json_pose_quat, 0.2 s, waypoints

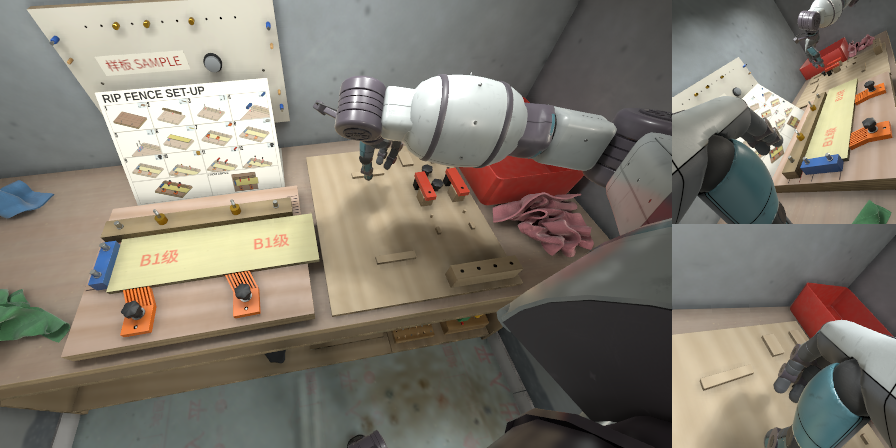R 586 -378 145, 1 1 -100, 34 -94 0, 41, tips 21 27 153, 34 89 154, 9 89 154. L 636 511 243, 9 -34 -94, -22 91 -35, 119, tips 21 14 152, 30 -130 154, 6 -130 154. Base. Head -27 54. Camera 144 -34 654, 53 -27 -81, -46 -89 0
{"right": {"position": [0.586, -0.378, 0.145], "rotation": [0.002, -0.985, -0.175, -0.005], "gripper": 0.041, "thumb": [0.021, 0.027, 0.153], "index": [0.034, 0.089, 0.154], "middle": [0.009, 0.089, 0.154]}, "left": {"position": [0.636, 0.511, 0.243], "rotation": [0.025, -0.117, 0.977, -0.175], "gripper": 0.119, "thumb": [0.021, 0.014, 0.152], "index": [0.030, -0.130, 0.154], "middle": [0.006, -0.130, 0.154]}, "base": [0.000, 0.000, 0.000], "head": [-0.478, 0.937]}

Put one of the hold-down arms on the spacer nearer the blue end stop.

{"right": {"position": [0.556, -0.433, 0.133], "rotation": [0.001, -0.999, -0.032, 0.001], "thumb": [0.021, 0.028, 0.153], "middle": [0.009, 0.088, 0.154]}, "left": {"position": [0.636, 0.511, 0.241], "rotation": [0.023, -0.117, 0.977, -0.174]}, "head": [-0.464, 0.938]}
